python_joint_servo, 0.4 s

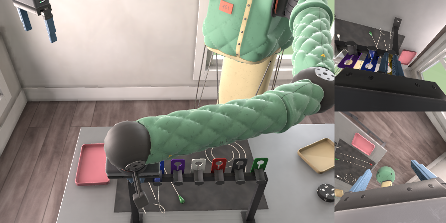R joints 115 47 -102 88 -74 97 -140, 845 -325 403, 0 0 -100, 0 -100 0, 110. L joints 88 23 -79 54 102 -104 71, 986 160 228, -28 -21 -94, 61 -79 0, 12. Torso joints 685. Camera 1308 477 840, -61 -43 -67, -59 81 1
right.servo_j([2.010, 0.825, -1.774, 1.540, -1.287, 1.696, -2.438])
right.gripper.move(0.110)
left.servo_j([1.543, 0.406, -1.384, 0.941, 1.777, -1.814, 1.242])
left.gripper.move(0.012)
torso.move(0.685)

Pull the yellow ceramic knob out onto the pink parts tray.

left.servo_j([1.559, 0.397, -1.379, 0.915, 1.775, -1.834, 1.232])
left.gripper.move(0.000)
